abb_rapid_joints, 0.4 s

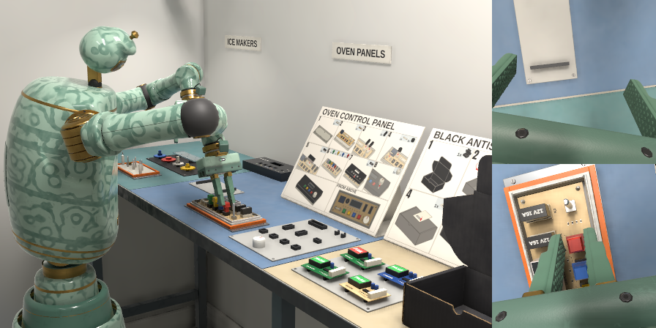R joints 119 35 -108 122 -135 120 112, 452 -198 56, 15 -37 -92, -92 -38 0, 21. L joints 98 65 -63 128 -102 103 -52, 405 191 152, 3 -41 -91, -100 -7 0, 110. Torso joints 228. Base. Camera 228 -1875 556, 16 96 -23, 99 -16 0
T_ROB_R: MoveAbsJ [119.3,34.9,-107.7,122.3,-134.5,119.6,112.0], vmax, fine, tool0;
T_ROB_R: g_MoveTo 20.7;
T_ROB_L: MoveAbsJ [97.9,64.5,-63.5,128.4,-101.6,102.9,-51.7], vmax, fine, tool0;
T_ROB_L: g_MoveTo 109.7;
Set_torso [228.2];
Set_base [0.0,0.0,0.0];

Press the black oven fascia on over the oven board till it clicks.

T_ROB_R: MoveAbsJ [122.4,36.0,-106.9,122.9,-132.6,120.9,108.8], vmax, fine, tool0;
T_ROB_L: MoveAbsJ [97.3,63.6,-65.1,123.2,-103.4,103.1,-55.6], vmax, fine, tool0;
Set_base [0.0,-0.2,0.0];
